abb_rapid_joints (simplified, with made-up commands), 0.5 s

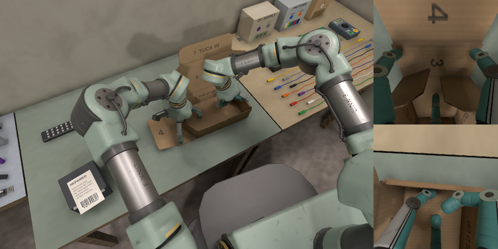R joints 105 10 -126 83 -117 105 53, 546 -165 53, 4 -50 -86, -94 28 -20, 14, tips 0 -8 150, 16 9 108, -16 10 108. L joints 108 15 -129 90 -83 61 79, 527 69 20, 1 -10 -100, 82 57 -5, 134, tips 0 76 146, 65 -38 146, -64 -37 146. Torso joints 261. Base. Camera 93 215 763, 49 -18 -85, -34 -94 1
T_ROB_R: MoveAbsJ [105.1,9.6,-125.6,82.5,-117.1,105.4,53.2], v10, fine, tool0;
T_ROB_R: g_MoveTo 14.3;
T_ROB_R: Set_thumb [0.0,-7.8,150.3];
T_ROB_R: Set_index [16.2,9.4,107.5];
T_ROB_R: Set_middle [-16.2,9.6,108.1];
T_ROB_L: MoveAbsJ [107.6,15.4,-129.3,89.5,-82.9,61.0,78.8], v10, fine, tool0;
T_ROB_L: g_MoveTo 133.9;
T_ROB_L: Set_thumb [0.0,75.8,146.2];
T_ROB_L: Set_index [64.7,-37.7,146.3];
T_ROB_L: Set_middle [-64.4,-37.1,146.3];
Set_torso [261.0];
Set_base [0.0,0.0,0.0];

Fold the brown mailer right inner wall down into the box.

T_ROB_R: MoveAbsJ [106.5,8.6,-127.8,81.3,-113.7,103.1,29.7], v20, fine, tool0;
T_ROB_R: g_MoveTo 9.4;
T_ROB_R: Set_thumb [0.0,-0.7,146.8];
T_ROB_R: Set_index [16.8,9.1,107.7];
T_ROB_R: Set_middle [-16.0,9.2,107.7];
T_ROB_L: MoveAbsJ [105.5,17.0,-129.2,90.0,-83.5,57.9,79.5], v20, fine, tool0;
T_ROB_L: g_MoveTo 119.0;
T_ROB_L: Set_thumb [0.0,72.2,147.7];
T_ROB_L: Set_index [52.6,-25.7,150.4];
T_ROB_L: Set_middle [-64.3,-37.2,146.4];
Set_base [0.0,0.1,0.0];
